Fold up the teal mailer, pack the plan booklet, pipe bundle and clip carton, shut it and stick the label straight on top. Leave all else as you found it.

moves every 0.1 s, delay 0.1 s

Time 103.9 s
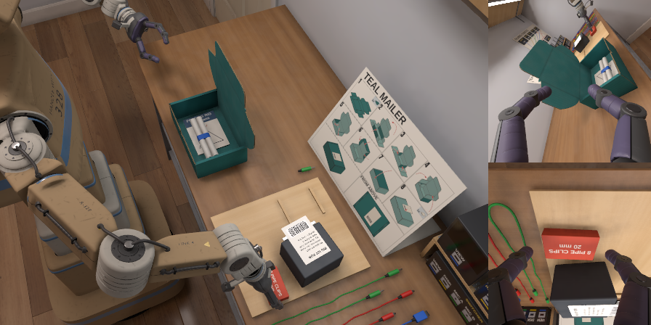C557 R510783341529595510466500594102t500440646i500558647e443691320 L433746510567514427449580469051t500534646i500467647e332713568

R502513502
hold
hold
R499498500
Rt500509500i500494500
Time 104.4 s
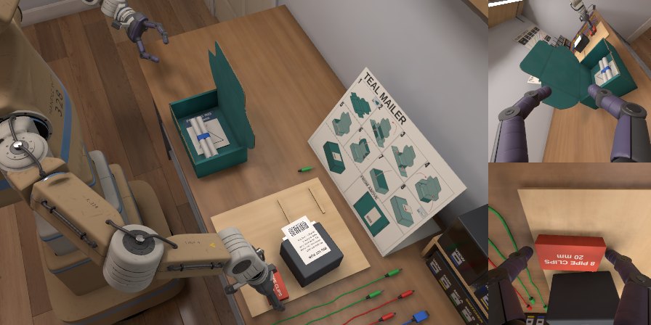C557 R512790342529595510466500594102t500440646i500558647e446694323 L433746510567514427449580469051t500534646i500467647e332712568

Rt500515500i500488500
Ri500488500
Rt500506500i500490500
Rt500497500i500491500
Rt500512500i500470497
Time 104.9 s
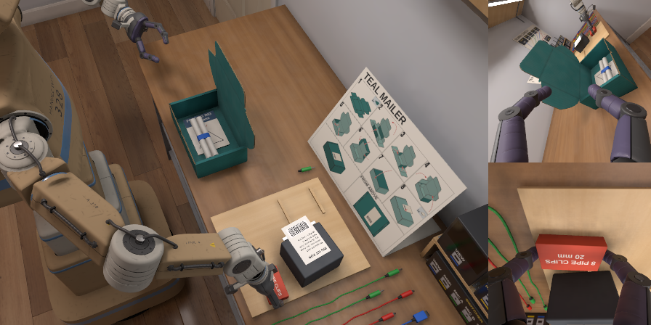C557 R512790342529595510466500594082t500452646i500550646e446694323 L433746510567514427449580469051t500534646i500467647e332713568

Rt500529497i500452489
Rt500536494i500451486
Rt500540492i500448482
Rt500540491i500450483
Rt500535493i500453485
Rt500532494i500455487
Rt500530495i500458489
R498495500t500527496i500461491
